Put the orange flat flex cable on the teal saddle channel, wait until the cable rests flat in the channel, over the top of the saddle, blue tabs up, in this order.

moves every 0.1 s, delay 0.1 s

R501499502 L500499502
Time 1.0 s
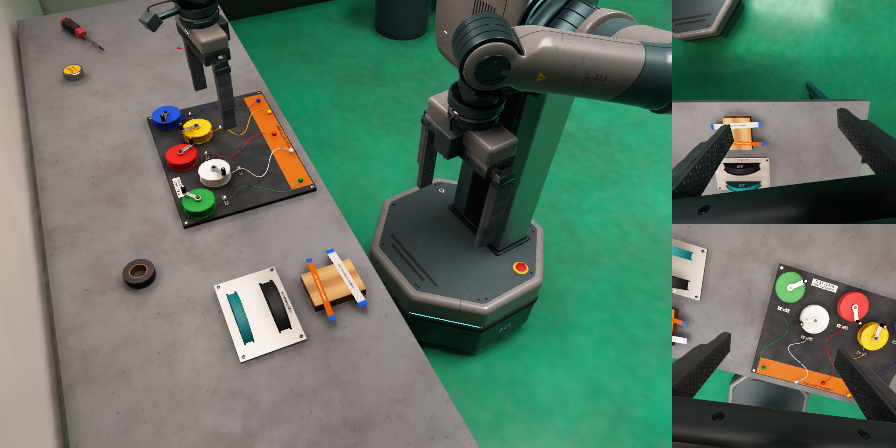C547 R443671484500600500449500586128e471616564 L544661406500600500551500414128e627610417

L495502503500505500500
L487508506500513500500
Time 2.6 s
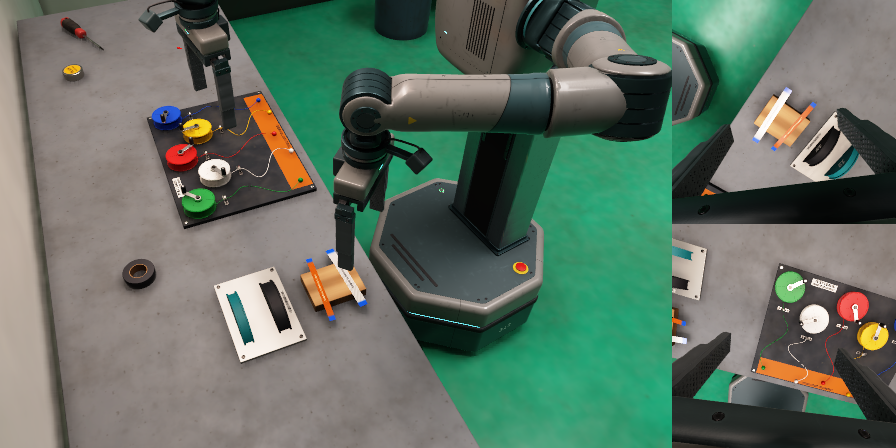C547 R443671484500600500449500586128e471616564 L510687416501600501457501410114e596616417

L475526509499524501466
L476527509499524501500
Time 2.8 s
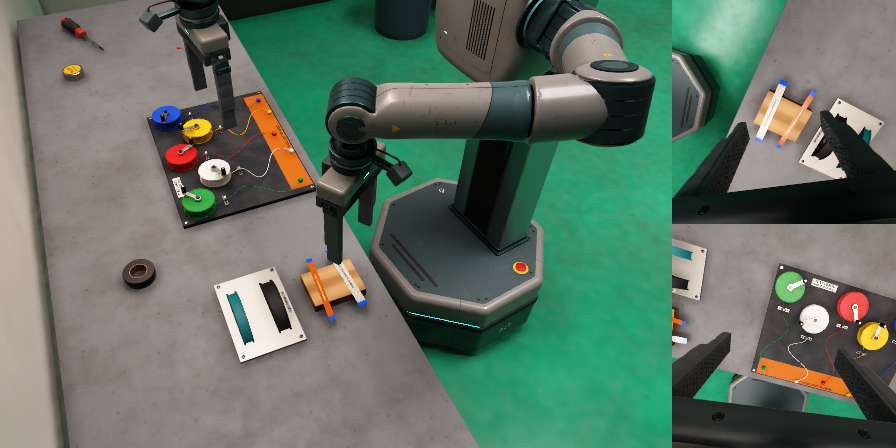C547 R443671484500600500449500586128e471616564 L504693418500600500441501419080e590620417

L477528509500524501500e473515504
L479529508500524501500
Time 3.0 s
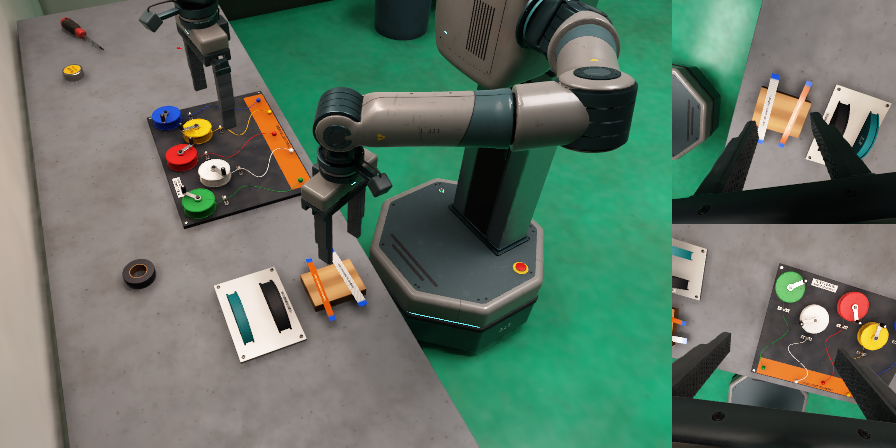C547 R443671484500600500449500586128e471616564 L500698419500600500430500429065e585622418

L481531507500524500500
L484532506499524500500
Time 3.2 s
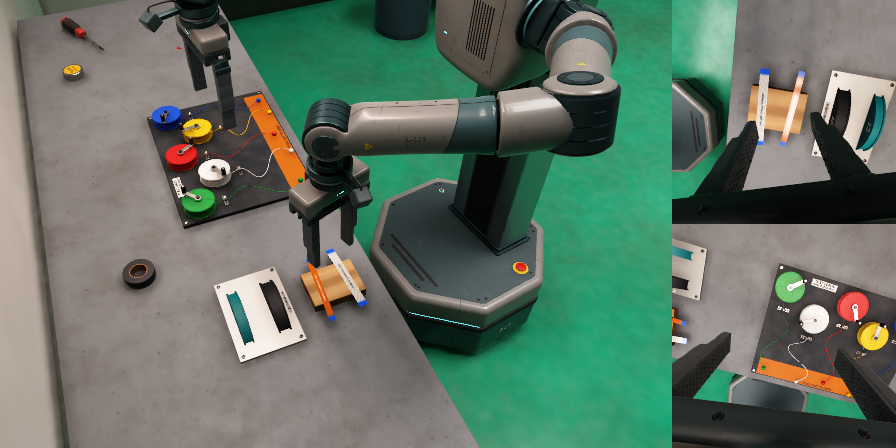C547 R443671484500600500449500586128e471616564 L497703420500600500420501440065e581625419

L487531505500524501500
L492529504500523501500
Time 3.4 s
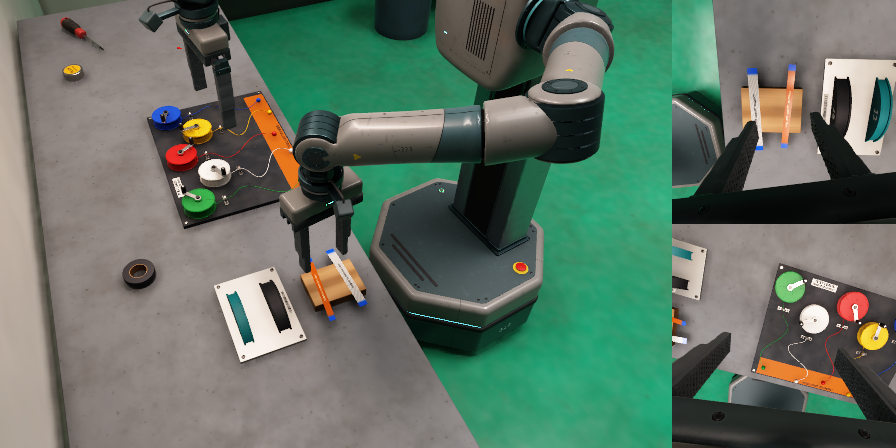C547 R443671484500600500449500586128e471616564 L494709421501600500412501453065e578628419

L496522503500518501500
L499512502
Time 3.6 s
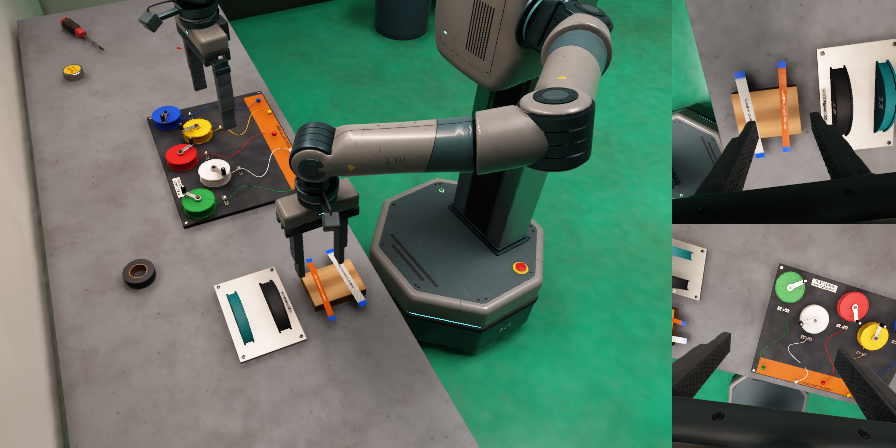C547 R443671484500600500449500586128e471616564 L493714421501600501407501464065e577632419

hold
hold
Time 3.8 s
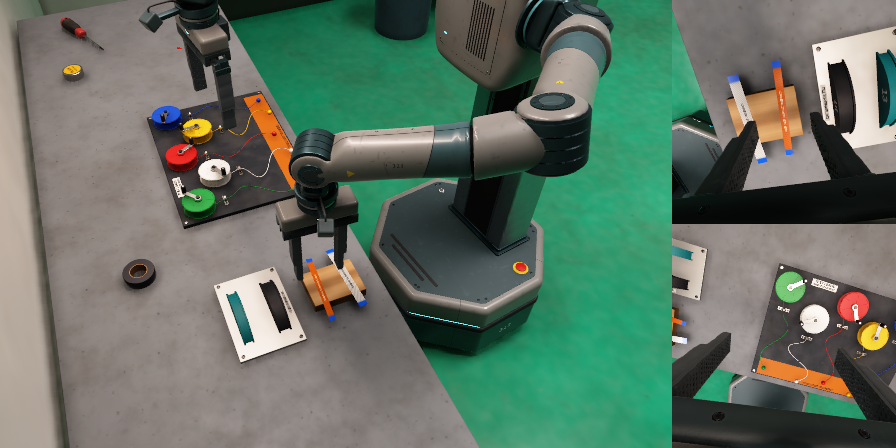C547 R443671484500600500449500586128e471616564 L493715421500600500406500467065e577632419

hold
hold
hold
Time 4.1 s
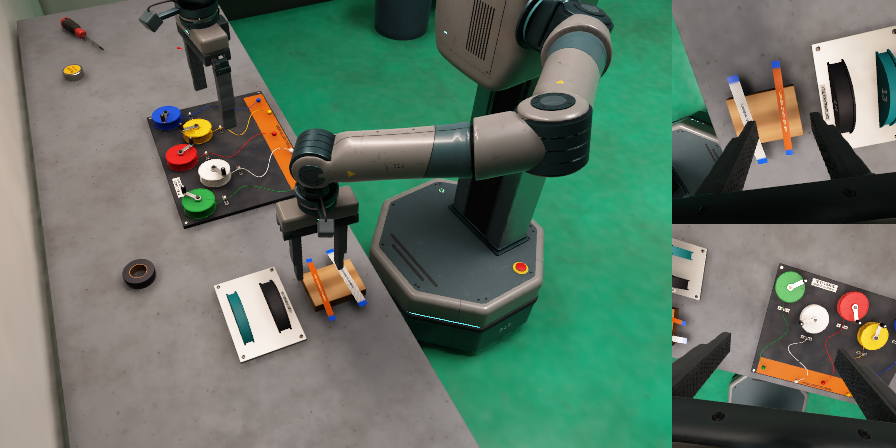C547 R443671484500600500449500586128e471616564 L493715421500600500405500467065e577632418

L501498502e495498502
L501497503
hold
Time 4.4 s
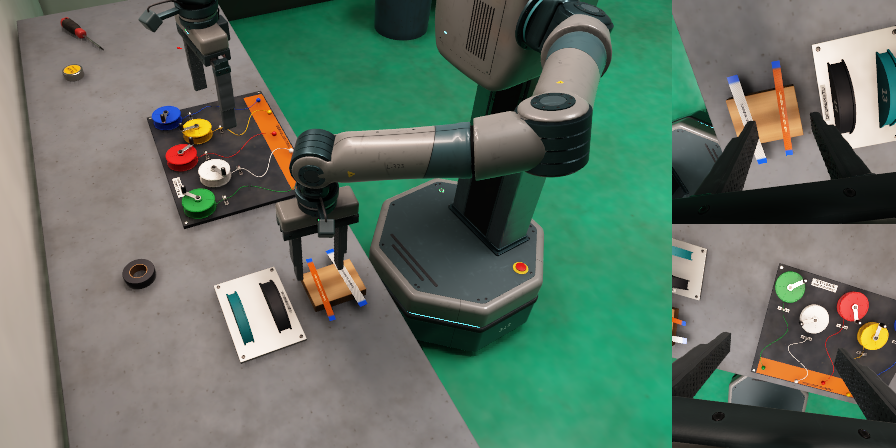C547 R443671484500600500449500586128e471616564 L493715421500600500406500467065e577632419

hold
L500499501500501500500
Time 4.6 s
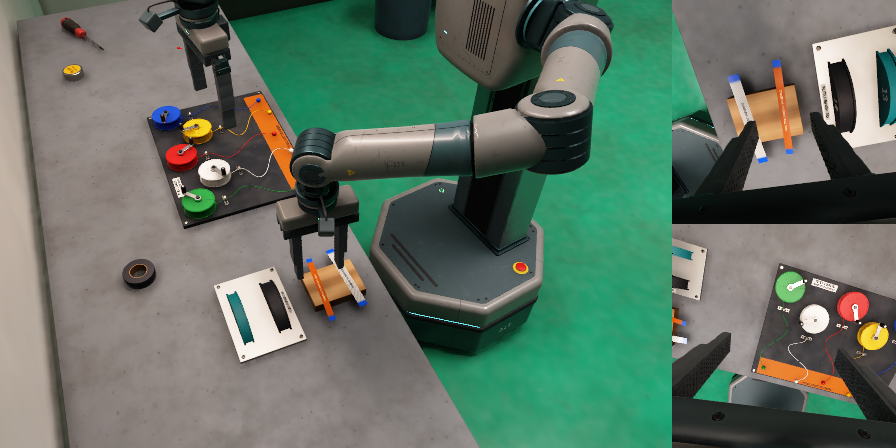C547 R443671484500600500449500586128e471616564 L493715422500600500406500467065e577631419

hold
L501499501500500500460
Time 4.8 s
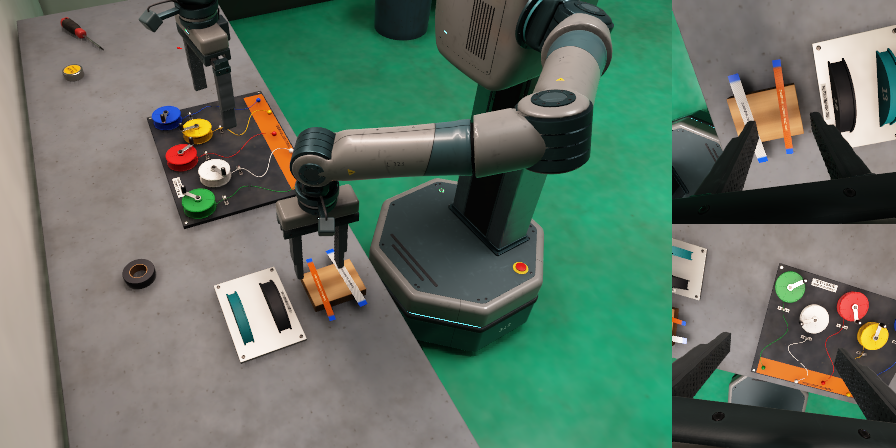C547 R443671484500600500449500586128e471616564 L493715422500600500405500467065e577631419

L501504501499500500460
L501514501499500500471
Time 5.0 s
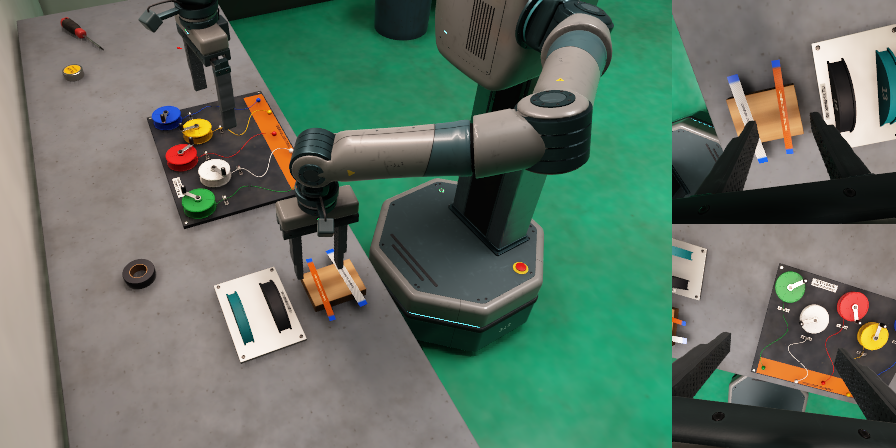C547 R443671484500600500449500586128e471616564 L493715422500600501405500468035e577631419

L501524501
L500528501
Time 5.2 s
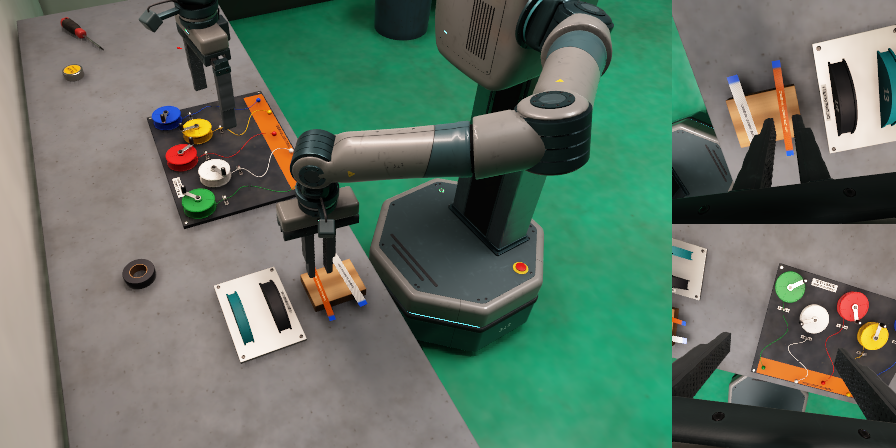C547 R443671484500600500449500586128e471616564 L493717421500600500405500468022e577632419

L500526501
L500520501
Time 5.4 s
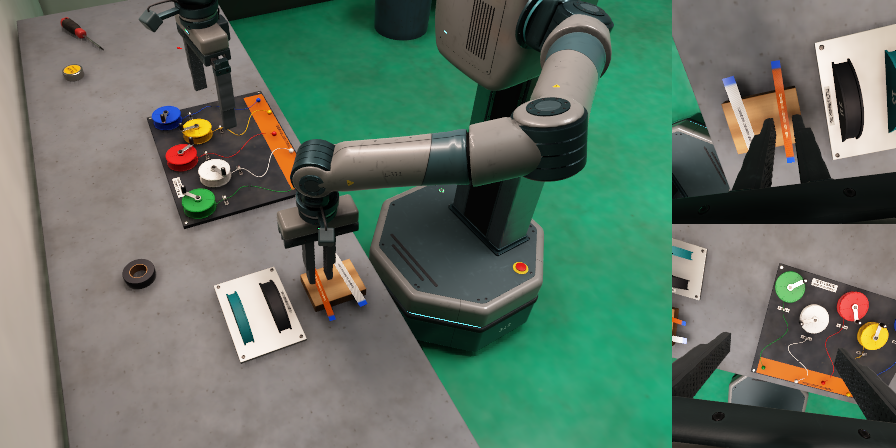C547 R443671484500600500449500586128e471616564 L493723421500600500405500468022e576636418

L501514501
L501509501e494503502
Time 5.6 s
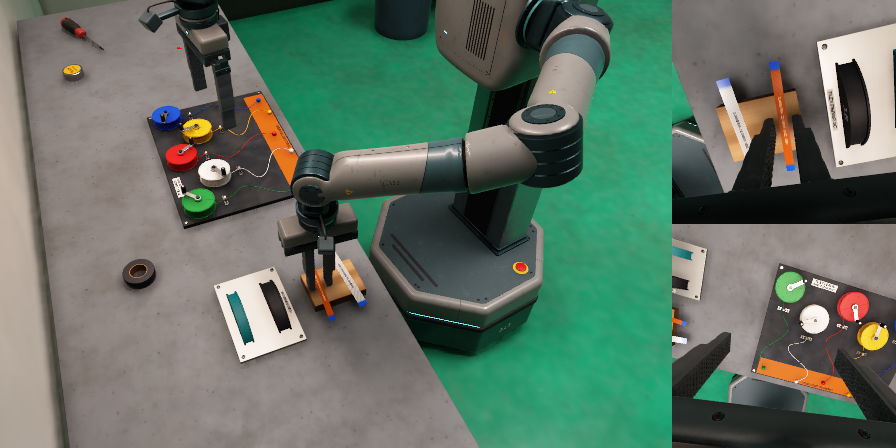C547 R443671484500600500449500586128e471616564 L493727421500600500405500468022e576638418

Le495501502
L500501501
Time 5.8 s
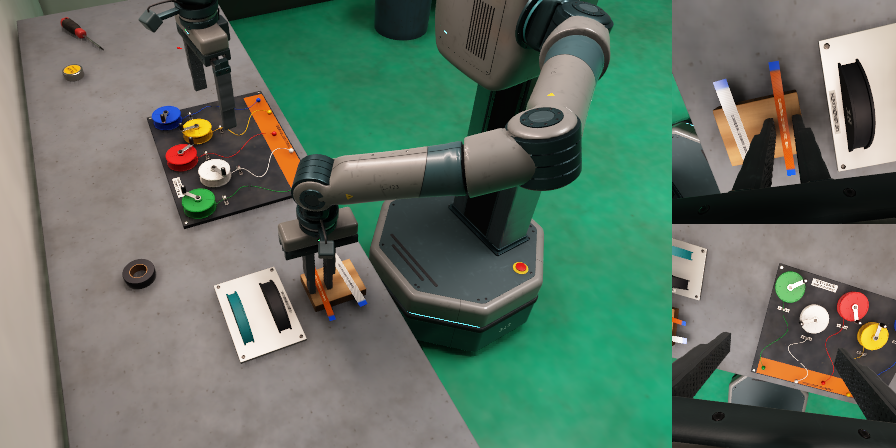C547 R443671484500600500449500586128e471616564 L493729421500600500405500468022e576638418

hold
hold
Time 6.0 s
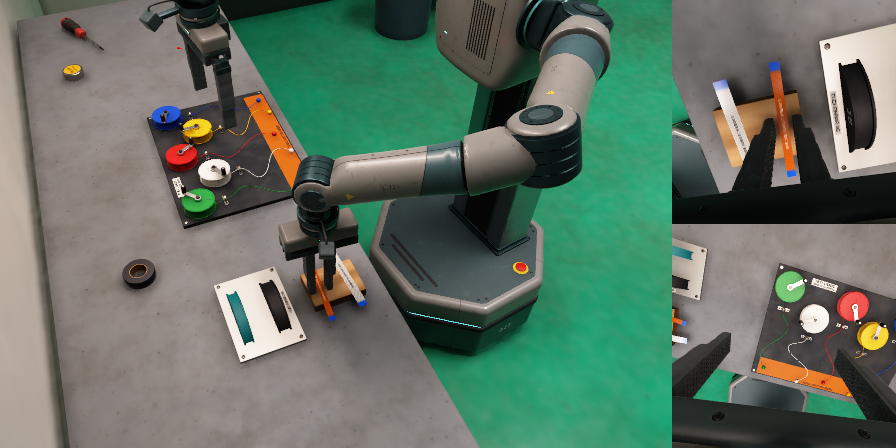C547 R443671484500600500449500586128e471616564 L493729421500600500405500468022e575638418

L500501501500500500491
hold
hold
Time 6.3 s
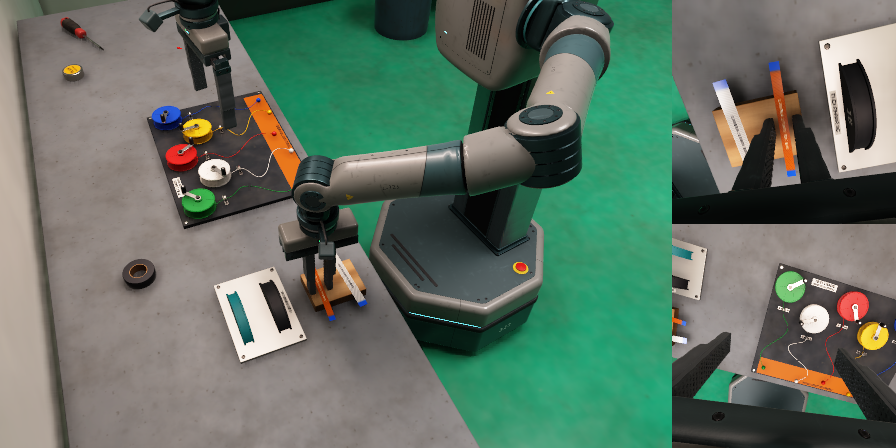C547 R443671484500600500449500586128e471616564 L493729421500600500405500468021e575638418

hold
L501500501
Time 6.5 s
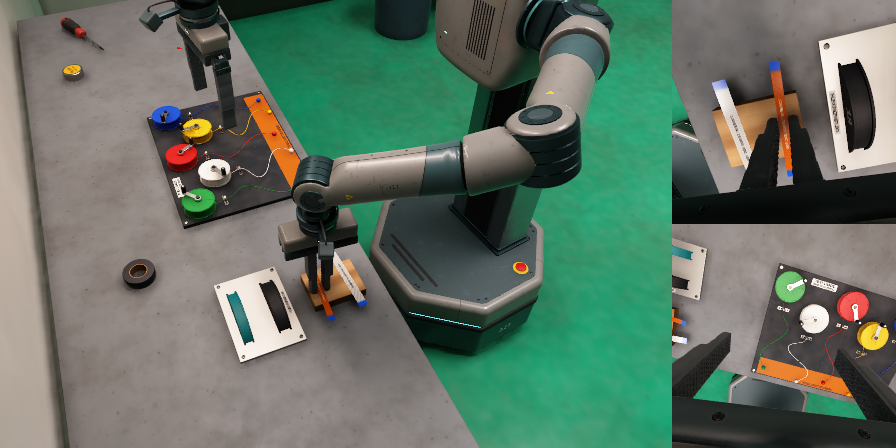C547 R443671484500600500449500586128e471616564 L493729421500600500405500468013e575638418

L501495501
L500487501
L496476500
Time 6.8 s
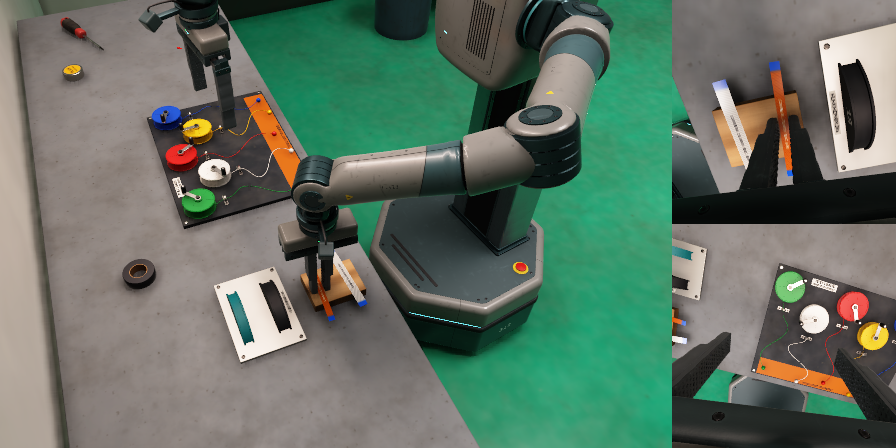C547 R443671484500600500449500586128e471616564 L493728421500600500405500468013e575637418

L490469498500499501500
L478470493499498502500
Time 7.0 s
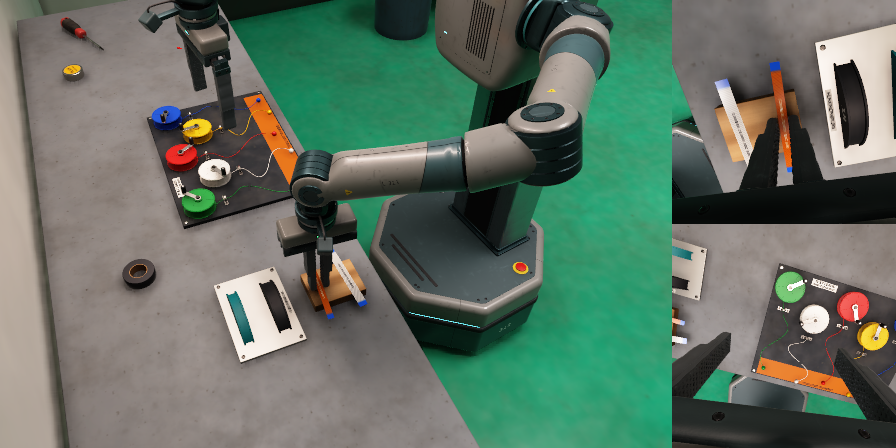C547 R443671484500600500449500586128e471616564 L492724421500600500405500468013e576636418

L468477489499497502500
L461486486499497502500e462501519
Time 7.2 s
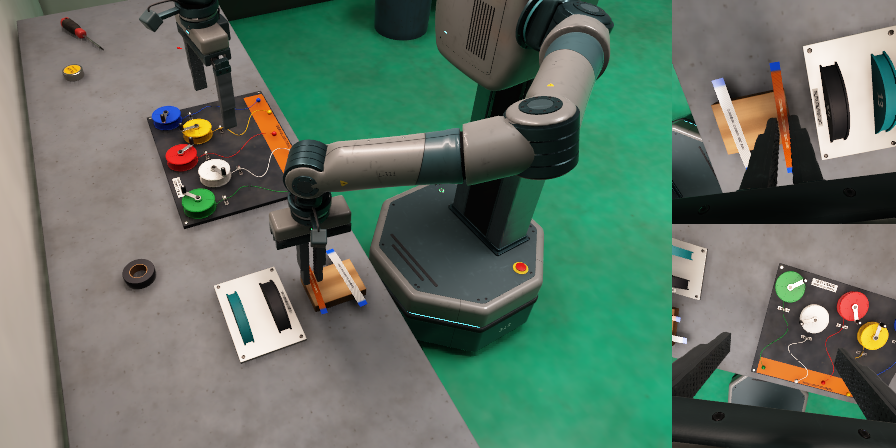C547 R443671484500600500449500586128e471616564 L486718419498600500406498466013e572634421

L458492485499497502500
L457495485499497502500
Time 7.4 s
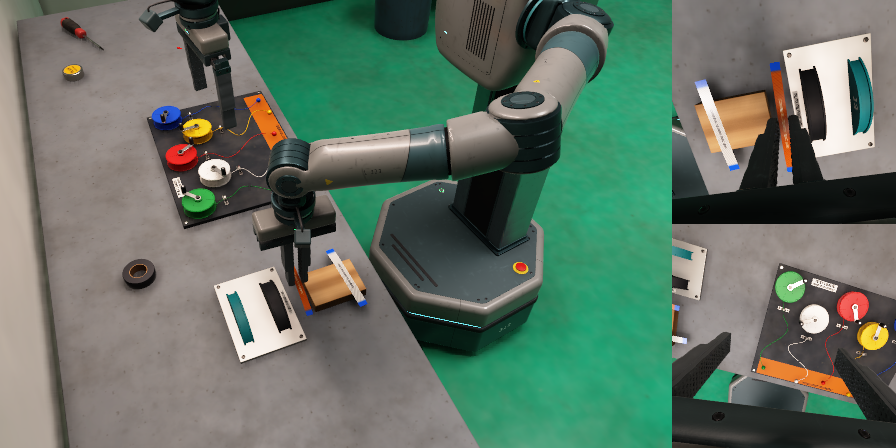C547 R443671484500600500449500586128e471616564 L479717416498600500407498464013e565635424

L457498485498497502500
L457501484498498502500
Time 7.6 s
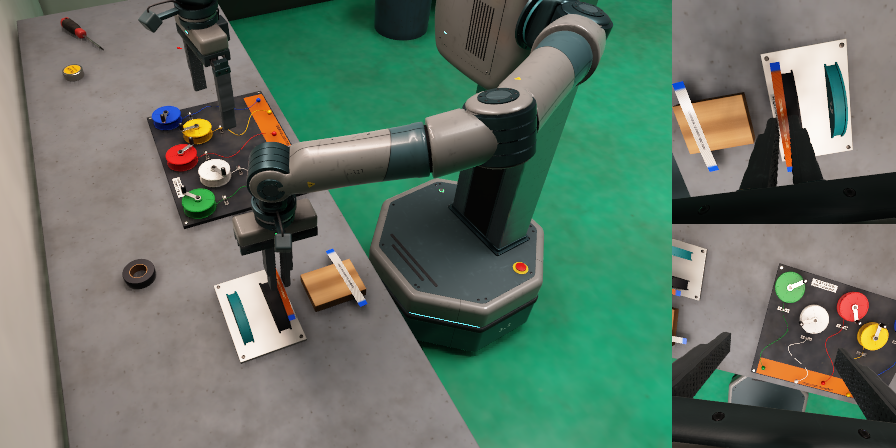C547 R443671484500600500449500586128e471616564 L471716413497600499407497463013e557637429

L458504485498498502500
L465508487
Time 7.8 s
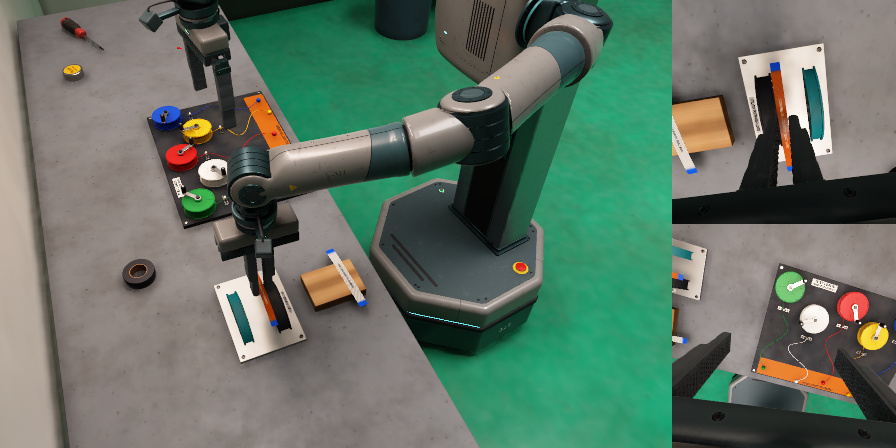C547 R443671484500600500449500586128e471616564 L466717411496600499408496462013e553639431

L474510491
L485511495
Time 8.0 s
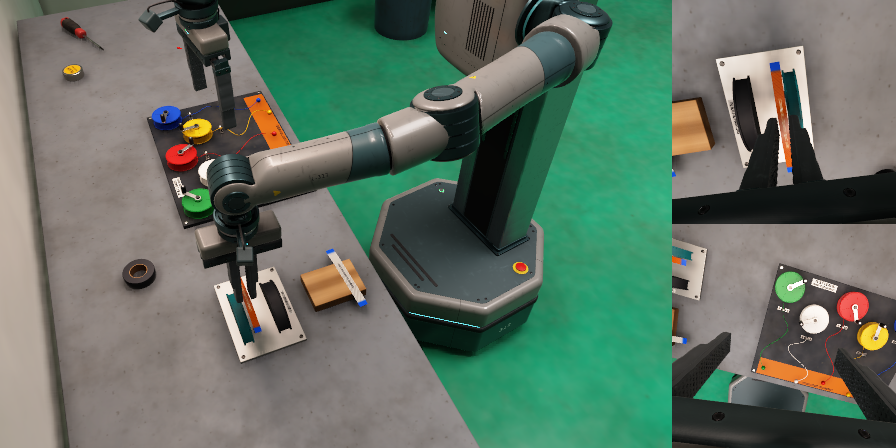C547 R443671484500600500449500586128e471616564 L458719408496600499408496461013e540645442

L494510499
hold
